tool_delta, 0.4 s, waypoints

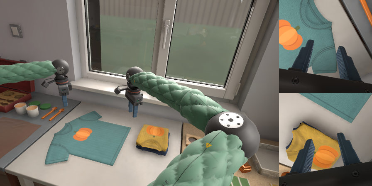R 0 507 756, 0 100 0, -46 0 89, 42. L -391 524 843, -1 100 0, -46 0 89, 42. Base. Camera 686, 3 46 89, 100 -7 0

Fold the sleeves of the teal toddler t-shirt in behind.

R512538578499500556500 L470517567499499557500
